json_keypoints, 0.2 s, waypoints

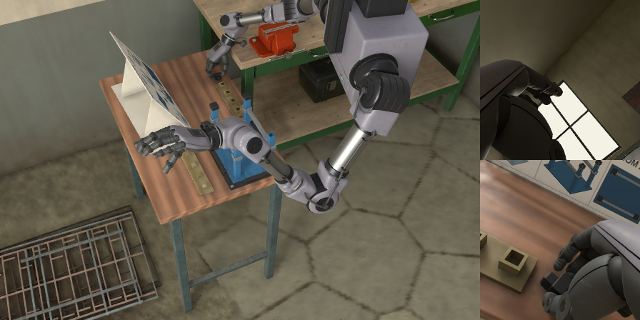R 340 -599 22, -5 19 -98, 97 23 0, 24, tips 19 36 123, 24 81 123, 5 68 126, -11 40 60, -27 37 54. L 626 257 530, 83 35 -43, -44 -4 -90, 96, tips 15 12 123, 26 -105 124, 5 -106 125, -16 -106 122, -40 -102 103. Base. Camera 584 1163 1569, -12 -63 -76, -98 18 1
{"right": {"points": [345.9, -622.0, 139.4, 318.8, -603.8, 21.9, 361.5, -593.7, 21.8], "thumb": [19.0, 35.6, 122.7], "index": [23.6, 80.6, 123.4], "middle": [5.0, 68.3, 126.2], "ring": [-11.4, 40.3, 60.4], "little": [-27.1, 37.4, 54.3]}, "left": {"points": [526.4, 214.7, 581.5, 600.7, 254.6, 478.3, 652.2, 258.7, 582.2], "thumb": [15.0, 12.0, 123.1], "index": [25.9, -105.4, 124.4], "middle": [5.0, -106.2, 125.3], "ring": [-16.1, -106.3, 121.7], "little": [-39.7, -102.0, 103.2]}, "base": [0.0, 0.0, 0.000]}

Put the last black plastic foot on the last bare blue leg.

{"right": {"points": [346.0, -621.0, 148.4, 326.3, -601.0, 30.9, 354.1, -594.5, 30.8], "thumb": [16.7, 57.6, 112.9], "index": [23.9, 80.9, 123.4], "middle": [5.0, 46.7, 117.1], "ring": [-11.4, 40.3, 60.3], "little": [-27.1, 37.4, 54.2]}, "left": {"points": [526.6, 215.1, 581.9, 600.9, 255.0, 478.7, 652.4, 259.1, 582.5]}, "base": [-0.2, 0.0, 0.000]}
